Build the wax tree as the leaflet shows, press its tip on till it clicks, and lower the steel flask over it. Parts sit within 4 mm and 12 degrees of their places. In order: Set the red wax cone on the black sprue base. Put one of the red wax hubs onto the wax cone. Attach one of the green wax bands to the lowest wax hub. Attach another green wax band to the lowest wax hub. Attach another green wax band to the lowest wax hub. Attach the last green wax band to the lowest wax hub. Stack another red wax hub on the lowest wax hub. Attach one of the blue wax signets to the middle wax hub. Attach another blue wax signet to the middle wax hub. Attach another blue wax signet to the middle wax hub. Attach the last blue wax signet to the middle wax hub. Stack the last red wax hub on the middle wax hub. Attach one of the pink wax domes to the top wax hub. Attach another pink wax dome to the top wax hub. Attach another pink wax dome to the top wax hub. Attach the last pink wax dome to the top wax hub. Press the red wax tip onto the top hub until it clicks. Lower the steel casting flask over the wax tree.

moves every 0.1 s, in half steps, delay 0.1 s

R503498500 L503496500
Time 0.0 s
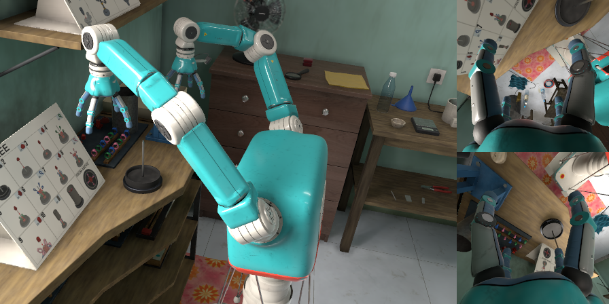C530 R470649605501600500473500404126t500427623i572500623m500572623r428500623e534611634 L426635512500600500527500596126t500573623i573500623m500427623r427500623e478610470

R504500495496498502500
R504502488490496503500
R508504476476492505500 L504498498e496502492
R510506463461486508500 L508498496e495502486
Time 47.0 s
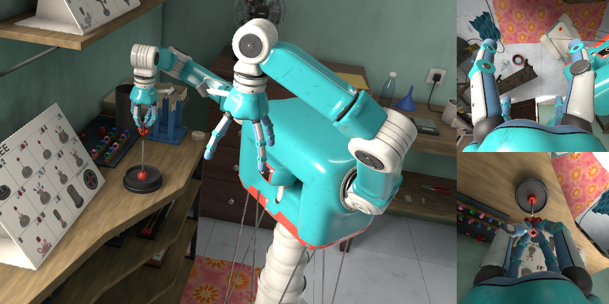C530 R444660558500600498458498409010t500489624i512500623m500513624r488500624e461631625 L512606438500600500449500586126t500573623i573500623m500427623r427500623e574588423

hold
hold
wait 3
R500506503502500501500
R499516504
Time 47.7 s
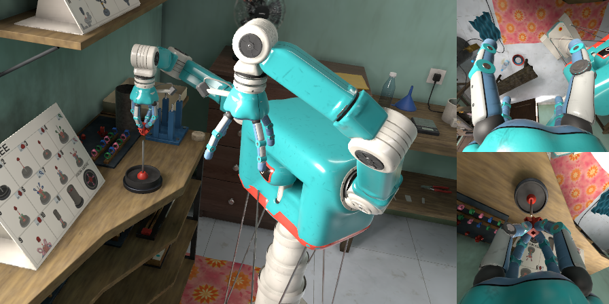C530 R444660558500600498458498409010t500489624i512500623m500513624r488500624e461631625 L512606438500600500449500586126t500573623i573500623m500427623r427500623e574588423

R499520504502500501500
R500518503
R502510501
hold
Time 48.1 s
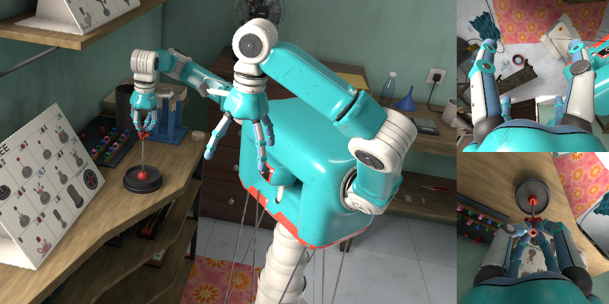C530 R443665559500600499458499409010t500489624i512500623m500513624r488500624e461633626 L512606438500600500449500586126t500573623i573500623m500427623r427500623e574588423

hold
hold
R502500501
R500504500
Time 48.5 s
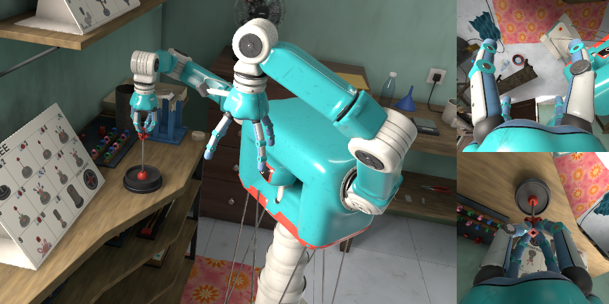C530 R443665559500600499458499409010t500489624i512500623m500513624r488500624e461633626 L512606438500600500449500586126t500573623i573500623m500427623r427500623e574588423

R500506500
R502506501
R502508501
R502508501
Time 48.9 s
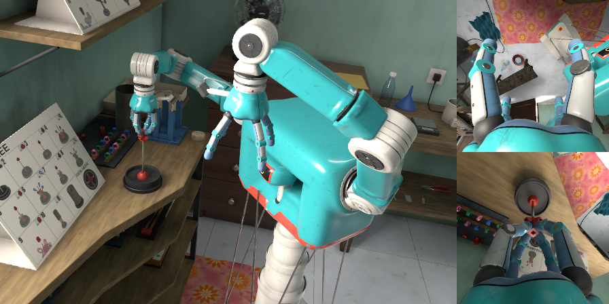C530 R443667559499600499458499409010t500489624i512500623m500513624r488500624e461633627 L512606438500600500449500586126t500573623i573500623m500427623r427500623e574588423

R502504501
R502500501
hold
hold
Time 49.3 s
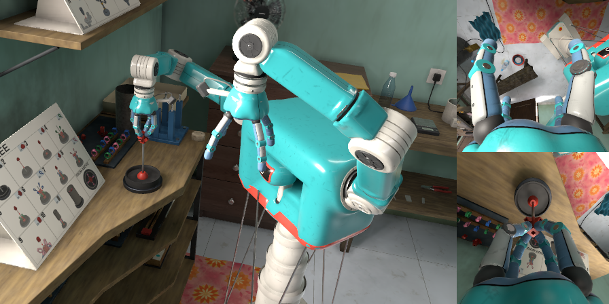C530 R443668559499600499458499409010t500489624i512500623m500513624r488500624e461634627 L512606438500600500449500586126t500573623i573500623m500427623r427500623e574588423

R500506500
R500516500
R502530501
R502540501t500508496i493499497r510499495
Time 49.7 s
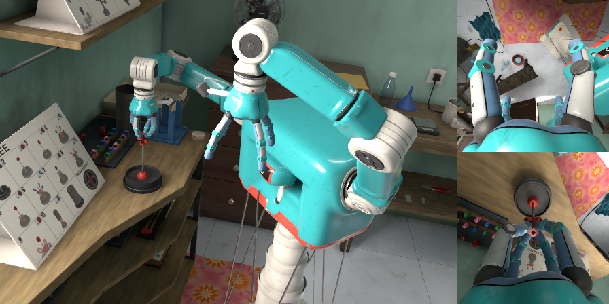C530 R443671559500600499458499409010t500489624i512500623m500513624r488500624e461635627 L512606438500600500449500586126t500573623i573500623m500427623r427500623e574588423

R502542501
R502544501
R500544500t500507496i494499497m500491496r508499496
R500544500t500506497i496499498m500493497r507499497
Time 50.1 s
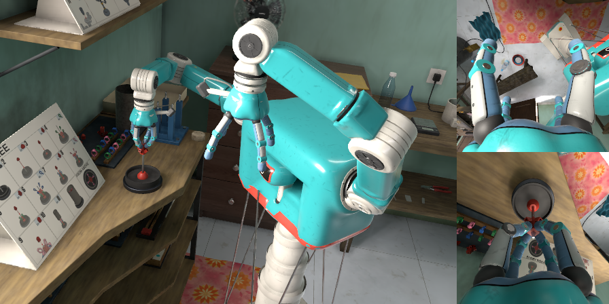C530 R443681559499600499458499409010t500489624i512500623m500513624r488500624e461638629 L512606438500600500449500586126t500573623i573500623m500427623r427500623e574588423

R500544500i495499498r507499497
R500542500i495499498r507499497
R500532500i495499498r507499497
R500522500
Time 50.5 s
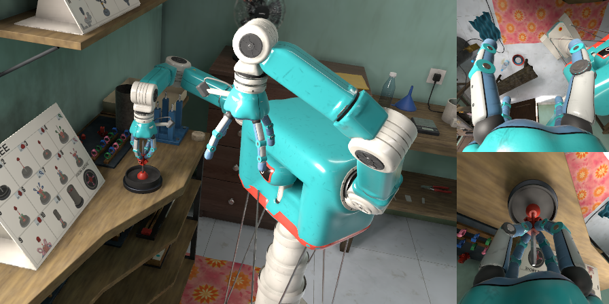C530 R443691559500600499458499409011t500489624i513500623m500513624r488500624e461641629 L512606438500600500449500586126t500573623i573500623m500427623r427500623e574588423

R500510500
R500502500i494499497m500492496r508499496
Ri495499497r508499496
Ri494499497m500491496r509499496
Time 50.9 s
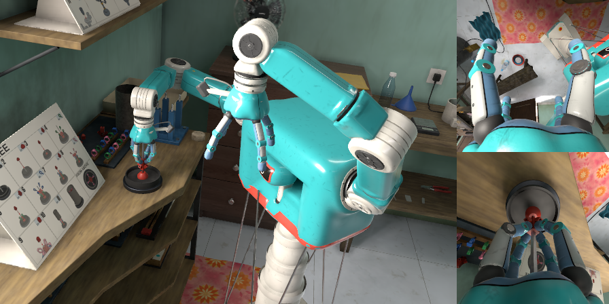C530 R443693559499600499458499409010t500489624i513500623m500513624r488500624e461642629 L512606438500600500449500586126t500573623i573500623m500427623r427500623e574588423

Rt500505497i495499498m500493497r507499497
Rt500502499i498500499m500498499r502500499
Rt500499500i501500500m500501500r499500500
Rt500498500i502500500m500502500r498500500
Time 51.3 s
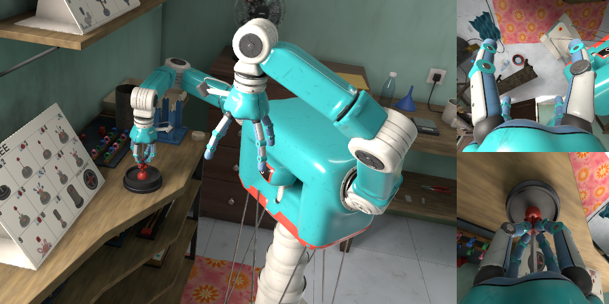C530 R443693559499600499458499409011t500488624i513500623m500513624r488500624e461642629 L512606438500600500449500586126t500573623i573500623m500427623r427500623e574588423

Rt500497500i503500500m500503500r497500500
Rt500496500i504500500m500505500r496500500
Rt500495499i506500500r494500499
Ri503500500m500503499r496500499
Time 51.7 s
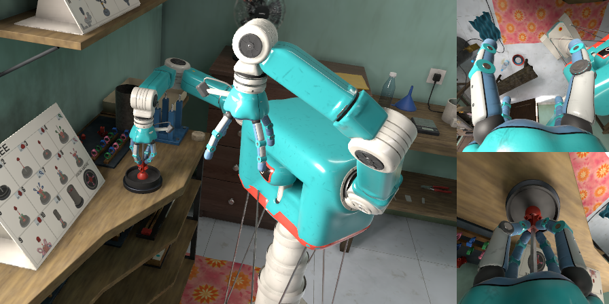C530 R443693559499600499458499409019t500484624i517500623m500517624r484500624e461642629 L512606438500600500449500586126t500573623i573500623m500427623r427500623e574588423

hold
hold
hold
hold
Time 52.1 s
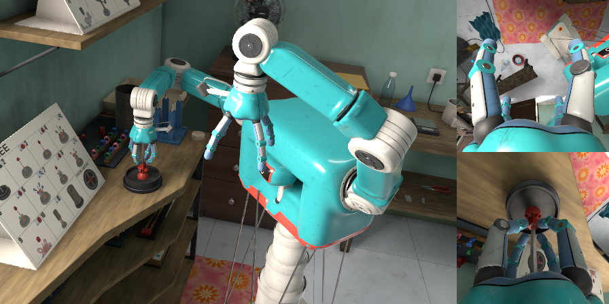C530 R443693559499600499458499409024t500481623i519500623m500519623r481500623e461642629 L512606438500600500449500586126t500573623i573500623m500427623r427500623e574588423

R502486501t500491500i509500500m500509500r491500500
R502472501
R502458501
R502448501
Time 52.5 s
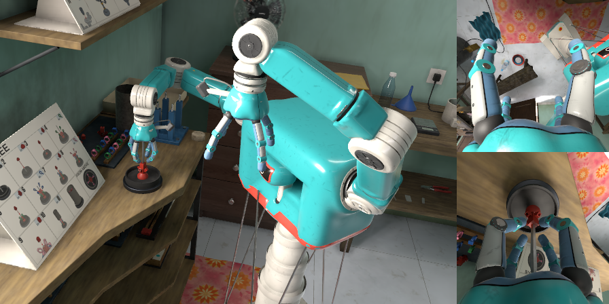C530 R443690559499600499458499409038t500474623i525500623m500525623r475500623e461640629 L512606438500600500449500586126t500573623i573500623m500427623r427500623e574588423

R502442501e502474497
R502442501
R502446501
R500450503
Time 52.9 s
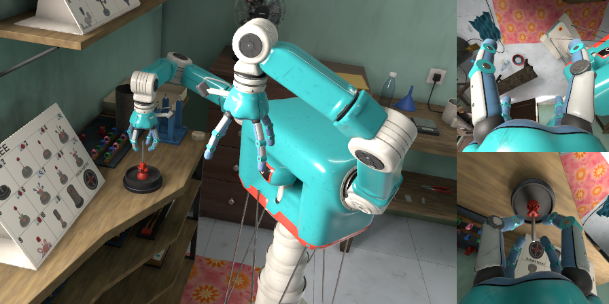C530 R443678559499600499458499409042t500472623i528500623m500527623r472500623e461636628 L512606438500600500449500586126t500573623i573500623m500427623r427500623e574588423

R498466516502504504500
R493482532502508507500
R488496546502512511500
R486506555502514514500
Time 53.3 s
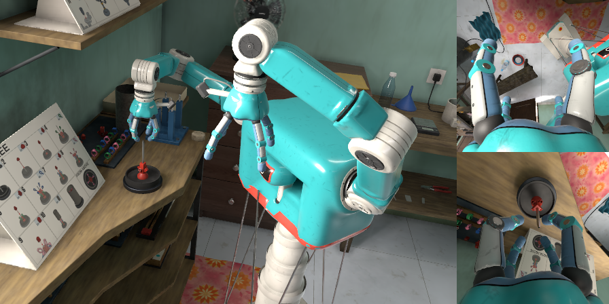C530 R442672564496600500454498411042t500472623i528500623m500528623r472500623e465633633 L512606438500600500449500586126t500573623i573500623m500427623r427500623e574588423

R484512561502514514500
R481514568501516516500
R474522578500520520500
R469534584499524524500
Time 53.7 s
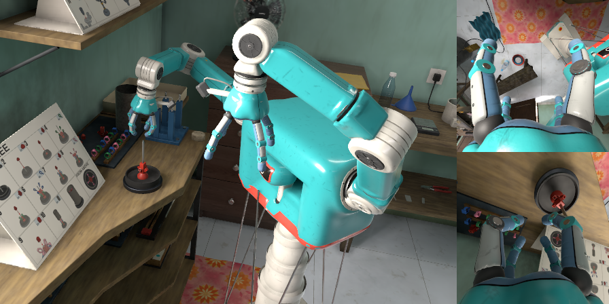C530 R437675578484599502444493417042t500472623i528500623m500528623r472500623e477628644 L512606438500600500449500586126t500573623i573500623m500427623r427500623e574588423

R462546584498524526500
R453556580498524526500
R448562576495524526500
R446562572495524526500
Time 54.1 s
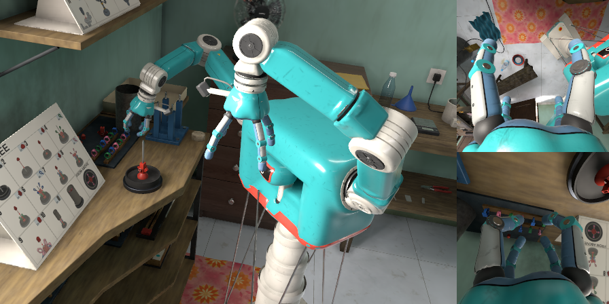C530 R427687596466594506432480429042t500472623i528500623m500528623r472500623e489623650 L512606438500600500449500586126t500573623i573500623m500427623r427500623e574588423

R450554563495520524500
R457548550496516519500
R470536533498512513500
R484522515498506506500
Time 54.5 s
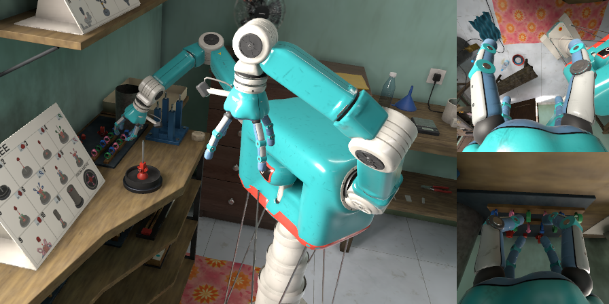C530 R417699609453588509427467440042t500472623i528500623m500528623r472500623e490623650 L512606438500600500449500586126t500573623i573500623m500427623r427500623e574588423

R492508507
hold
hold
hold
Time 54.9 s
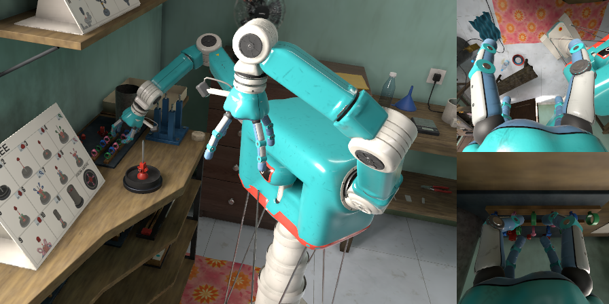C530 R415701610451587509427465441042t500472623i528500623m500528623r472500623e489623650 L512606438500600500449500586126t500573623i573500623m500427623r427500623e574588423

R501498498
hold
hold
hold
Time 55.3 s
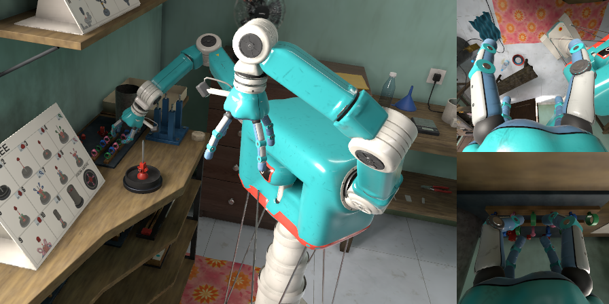C530 R415701610451587509427465441042t500472623i528500623m500528623r472500623e489624650 L512606438500600500449500586126t500573623i573500623m500427623r427500623e574588423

R497504500t500504500i495500500m500495500r505500500
R492510501
R488516503t500504500r505500500
R486520502t500504500i495500500m500495500r505500500
